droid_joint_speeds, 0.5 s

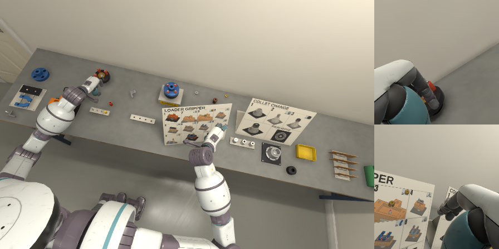R joints 4 65 19 134 24 -81 60, 567 -517 246, 30 -17 -94, 81 -48 35, 119, tips 21 -14 152, 30 130 154, 6 130 155. L joints 41 34 -23 112 14 -75 35, 754 255 106, 24 4 -97, -97 -7 -25, 20, tips 21 -30 153, 23 -87 155, 8 -54 93. Torso joints 520. Base. Camera 231 -329 1169, 37 -3 -93, 20 -97 11

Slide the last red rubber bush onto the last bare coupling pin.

[0.00, 0.00, 0.00, 0.00, 0.00, 0.00, 0.00, 0.00, 0.000, 0.000, 0.000, 0.000, 0.000, 0.000, 0.000, 0.000, 0.000, -0.19, 0.05, -0.03, 0.22, 0.00, 0.12, -0.01, 0.83, 0.000, 0.000, 0.000, 0.000, 0.000, 0.000, 0.000, 0.000, 0.000, 0.001, 0.000, 0.000, 0.000]
